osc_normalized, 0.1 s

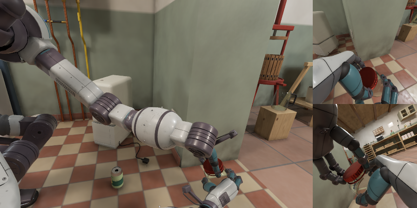R 953 -196 269, 38 84 -38, 88 -21 43, 81, tips 23 6 153, 29 107 154, 5 108 154. L 917 -187 329, 43 -12 -89, -6 -99 11, 67, tips 22 -13 153, 31 -104 155, 4 -98 154. Camera 558 -639 799, 23 90 -36, 97 -24 3

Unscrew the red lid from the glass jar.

[0.001, 0.000, 0.000, 0.000, 0.000, 0.000, -0.11, 0.000, 0.000, 0.000, 0.000, 0.000, 0.000, 0.000, 0.000, 0.000, -0.016, 0.007, 0.030, -0.005, -0.001, 0.000, 0.11, 0.001, 0.015, 0.006, -0.003, -0.017, 0.005, -0.003, -0.013, 0.004]
